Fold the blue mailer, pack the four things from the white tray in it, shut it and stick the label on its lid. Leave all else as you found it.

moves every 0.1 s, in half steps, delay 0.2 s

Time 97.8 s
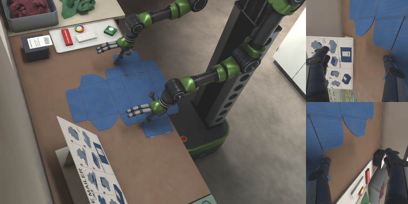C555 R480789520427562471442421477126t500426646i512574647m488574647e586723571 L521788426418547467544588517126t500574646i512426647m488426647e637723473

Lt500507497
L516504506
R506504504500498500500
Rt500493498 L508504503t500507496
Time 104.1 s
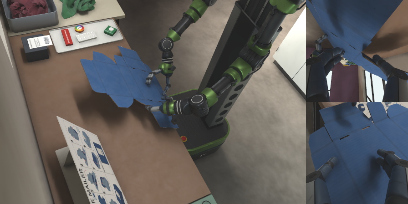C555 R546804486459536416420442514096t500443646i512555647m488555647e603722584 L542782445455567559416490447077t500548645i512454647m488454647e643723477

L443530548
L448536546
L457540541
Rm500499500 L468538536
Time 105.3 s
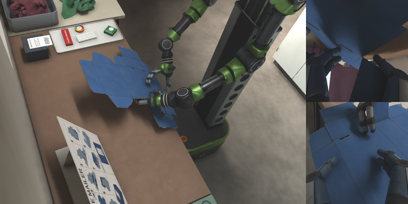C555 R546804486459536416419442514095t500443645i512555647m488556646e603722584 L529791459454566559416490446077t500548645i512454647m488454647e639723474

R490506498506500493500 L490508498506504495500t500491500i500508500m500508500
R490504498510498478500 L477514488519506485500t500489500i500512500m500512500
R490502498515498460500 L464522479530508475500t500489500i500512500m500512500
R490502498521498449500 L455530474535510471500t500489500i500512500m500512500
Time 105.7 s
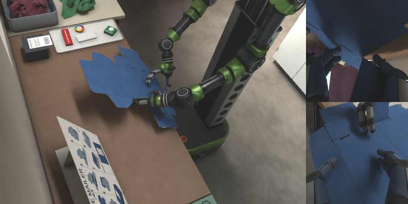C555 R546804486459536416419443514095t500443645i512555647m488556646e603722584 L529791459454566560416490446074t500546646i512455647m488455647e638723473

R490502498522498442500m500498501 L456538476530508469500t500488500i500512500m500512500
R488504497523498439500 L460544481522506470500t500496500i500512500m500505500
R488506499519498441500m500496501 L470542487512504477500t500503499i500513499m500505500
R488510499518498443500t500499500 L480528494502504490500i500513499
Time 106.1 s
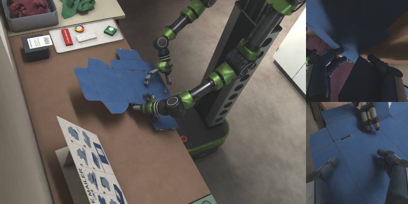C555 R545803485473554420406466509095t500445646i512555647m488558646e599723579 L522797456468559574414515451047t500531646i512462647m488472647e618720461

R494512501514498454500m500494501 L493512499489506514500t500491498i500504498m500504499
Rt500498500 L507494506478512543500t500478495i500509497m500510497
Rm500492502 L523486512471516566500t500469491i500513496m500517494
R506516504 L534482517470520580500t500473490i500514496m500516494
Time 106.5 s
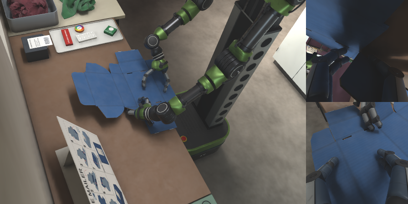C555 R543803485487565425401489507096t500445646i512556647m488559645e593723574 L520801455474558577414522454046t500535646i512470647m488475647e611717457

Rm500492503 L538486520474522578500t500480493i500512498m500512497
Rm500494503 L532488516481518564500t500511504i500496503m500487505
L520494511490512540500t500518507i500492504
Lt500519506m500485504
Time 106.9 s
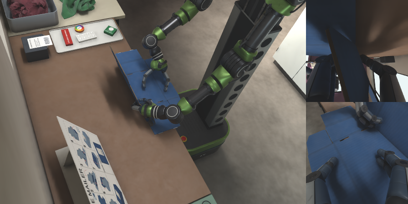C555 R544802485490566426401492507095t500443646i512555647m488554646e593723574 L523800456460557572409482463007t500512640i512483643m488492641e620721462

Rt500501500m500497502 Lt500510502
Rm500498502
Lt500501500
R500500500500500500500t500501500m500499502 L500500500t500498500
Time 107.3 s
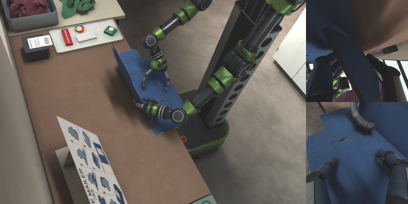C555 R544802485490566426401492507095t500443646i512555647m488553646e592723573 L525799458454553571412465469038t500531647i512476647m488476646e621721461

Lt500497500
Rt500501500m500500501 Lt500496499
Lt500495499
Rt500501500m500501500 Lt500495499
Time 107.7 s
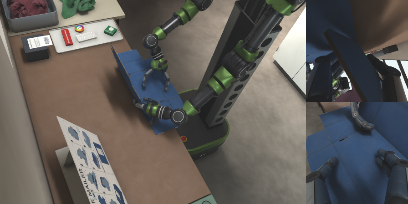C555 R544802485489566426401491507095t500443645i512555647m488553648e593723574 L525799458454553572412465469039t500532647i512476647m488476647e621721461

Rm500502500 Lt500495499
R501504502 L503498503
R500512500500500491500m500503499 L509496505497502508500t500495499
R502520499500500487500t500499500 L515494509494504516500
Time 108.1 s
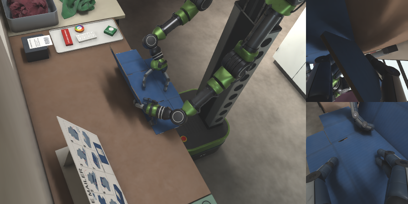C555 R544802485489566426401491507094t500444645i512555647m488553648e593723574 L525799457454552571412465468036t500528646i512476647m488476647e621721461

R502520499502500486500m500504499 L515500509494506516500t500495499
L510508507
Rm500504501 L503518503
Rm500504501 L503522501t500495498
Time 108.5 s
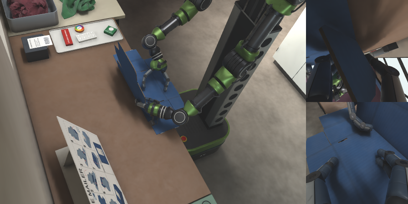C555 R543802485491566425400494507094t500443645i512555647m488553646e592723573 L527798458452551571413460470034t500527646i512476647m488476647e622721462

L503520501
Rm500504502 Lt500494498
hold
Rm500504502 L501516502t500493499i500496502
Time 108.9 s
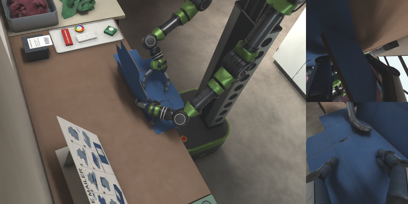C555 R544802485491566426400493507095t500443645i512555647m488555646e591723573 L527799458452550572414458471034t500528646i512478646m488476647e619720460

R498520501501500488500m500504501 L501516502498500501500t500492498i500495502
Li500494502
Lt500492498i500493502
Lt500491499i500492503
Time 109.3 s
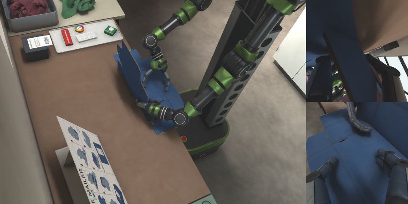C555 R544802485491566425400493507095t500443645i512555647m488555647e591723573 L527800458452550572414458471033t500528646i512479645m488476647e619720460

L501510502
L501500502i500491503
R500520500m500505500 L502496504498500501500t500491498i500491503
L506494504500498500500i500491503
